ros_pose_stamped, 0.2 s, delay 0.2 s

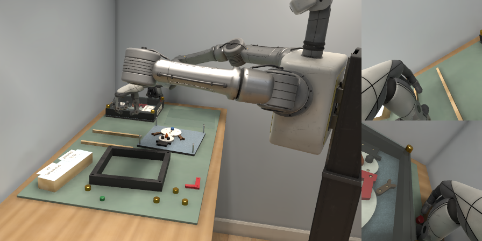R 857 -387 12, -2 -9 -100, 98 -18 0, 14, tips 16 29 122, 18 72 124, 6 47 80, -11 44 71. L 699 95 122, 1 0 -100, -89 -46 -1, 14, tips 16 -29 122, 18 -72 124, 7 -47 80, -11 -44 71. Base. Camera -131 1250 635, 42 -84 -35, -88 -47 6
right_pose: {position: {x: 0.8569, y: -0.3867, z: 0.0123}, orientation: {x: 0.768, y: 0.639, z: -0.033, w: 0.028}}
right_gripper: {position: 0.0143}
right_thumb: {thumb_x: 0.0161, thumb_y: 0.0289, thumb_z: 0.1223}
right_index: {index_x: 0.0178, index_y: 0.0717, index_z: 0.1235}
right_middle: {middle_x: 0.0064, middle_y: 0.0470, middle_z: 0.0796}
right_ring: {ring_x: -0.0106, ring_y: 0.0436, ring_z: 0.0710}
left_pose: {position: {x: 0.6992, y: 0.0947, z: 0.1217}, orientation: {x: -0.855, y: 0.518, z: -0.004, w: 0.002}}
left_gripper: {position: 0.0141}
left_thumb: {thumb_x: 0.0162, thumb_y: -0.0293, thumb_z: 0.1223}
left_index: {index_x: 0.0175, index_y: -0.0725, index_z: 0.1236}
left_middle: {middle_x: 0.0066, middle_y: -0.0468, middle_z: 0.0802}
left_ring: {ring_x: -0.0107, ring_y: -0.0438, ring_z: 0.0710}
base: {forward: 0.0000, left: 0.0000, turn_left: 0.000}

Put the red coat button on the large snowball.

right_pose: {position: {x: 0.8566, y: -0.3866, z: 0.0101}, orientation: {x: 0.768, y: 0.639, z: -0.035, w: 0.028}}
right_gripper: {position: 0.0077}
right_thumb: {thumb_x: 0.0171, thumb_y: 0.0340, thumb_z: 0.1222}
right_index: {index_x: 0.0179, index_y: 0.0675, index_z: 0.1240}
right_middle: {middle_x: 0.0064, middle_y: 0.0471, middle_z: 0.0794}
right_ring: {ring_x: -0.0106, ring_y: 0.0439, ring_z: 0.0703}
left_pose: {position: {x: 0.6996, y: 0.0946, z: 0.1212}, orientation: {x: -0.855, y: 0.518, z: -0.003, w: 0.002}}
left_gripper: {position: 0.0140}
left_thumb: {thumb_x: 0.0163, thumb_y: -0.0294, thumb_z: 0.1224}
left_index: {index_x: 0.0171, index_y: -0.0724, index_z: 0.1233}
left_middle: {middle_x: 0.0065, middle_y: -0.0468, middle_z: 0.0804}
left_ring: {ring_x: -0.0107, ring_y: -0.0438, ring_z: 0.0711}
